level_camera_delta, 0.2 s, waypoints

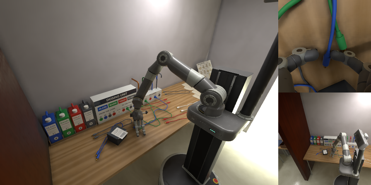R -34 835 861, -6 99 -9, 33 -7 -94, 23, tips 0 -24 158, 30 122 159, 0 22 160, -30 124 157. Base. Camera 841, -1 48 88, 100 1 0

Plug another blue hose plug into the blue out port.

R500500500500500500490t500505500i500504496m500495500r500500500 B500500500
